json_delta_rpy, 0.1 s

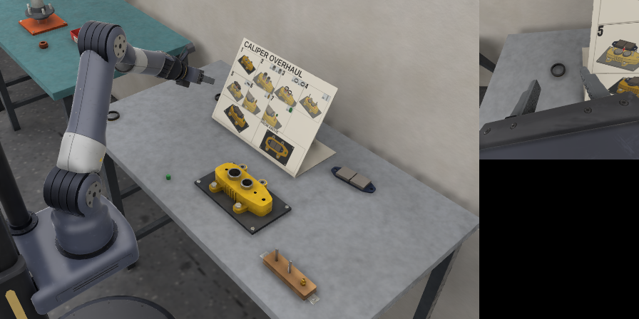R 666 294 139, 79 14 -59, 25 -96 10, 67. Base. Camera -194 -954 1043, 49 59 -64, 77 -63 0

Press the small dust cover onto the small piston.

{"arm": {"position": {"x": 16.7, "y": 12.2, "z": 1.6}, "rotation": {"roll": 1.9, "pitch": -0.5, "yaw": -3.4}}}
